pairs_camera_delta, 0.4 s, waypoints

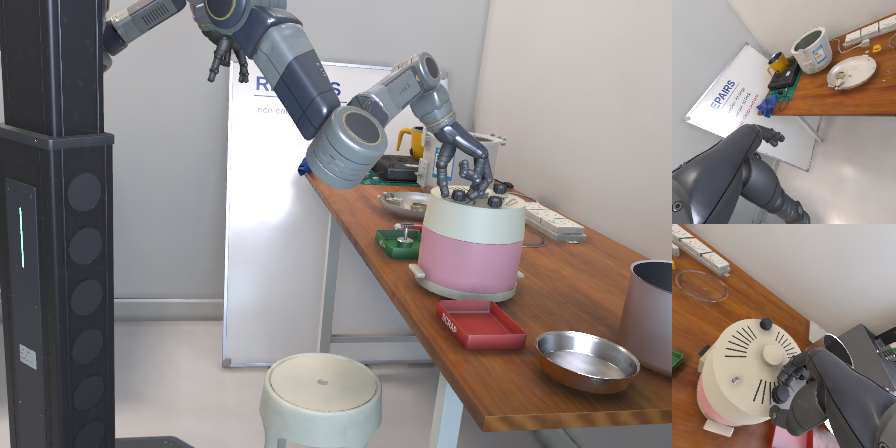R 234 -62 1196, -9 96 27, 99 7 10, 34, tips 15 22 124, 23 72 125, 6 72 125, -10 40 63, -22 40 57. L -274 -371 1593, -9 96 28, -55 18 -81, 96, tips 15 12 123, 23 -106 124, 6 -106 125, -10 -40 66, -21 -39 60. Base. Camera 460, 9 -96 -28

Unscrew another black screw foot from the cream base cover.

R: position x=+16 y=-29 z=-14 rotation rx=-0.7 ry=+7.4 rz=+2.2 grip=+1 thumb thumb_x=+0 thumb_y=+0 thumb_z=+0 index index_x=+1 index_y=-1 index_z=+0 middle middle_x=+0 middle_y=+0 middle_z=+0 ring ring_x=+0 ring_y=+0 ring_z=+3 little little_x=+0 little_y=+0 little_z=+1 | L: position x=+0 y=+0 z=+0 thumb thumb_x=+0 thumb_y=+0 thumb_z=+0 index index_x=+0 index_y=+0 index_z=+0 middle middle_x=+0 middle_y=+0 middle_z=+0 ring ring_x=+0 ring_y=+0 ring_z=+0 little little_x=+0 little_y=+0 little_z=+0 | base forward=+0 left=+0 turn_left=+0.0
